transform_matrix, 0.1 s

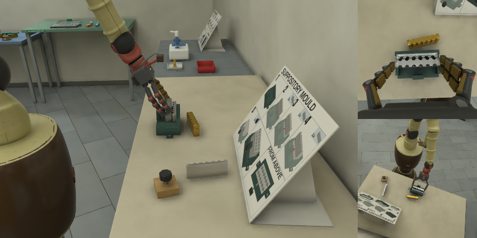R 565 98 969, 48 -17 -86, -32 -95 0, 120. Base. Camera 280 -896 1426, 28 85 -45, 94 -33 -2
matrix: 0.815 -0.323 0.481 0.565 -0.276 -0.947 -0.167 0.098 0.509 0.004 -0.861 0.969; gripper: 0.120
base: 0.000 0.000 0.000

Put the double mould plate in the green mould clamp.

matrix: 0.815 -0.322 0.482 0.566 -0.275 -0.947 -0.166 0.098 0.510 0.003 -0.860 0.960; gripper: 0.108
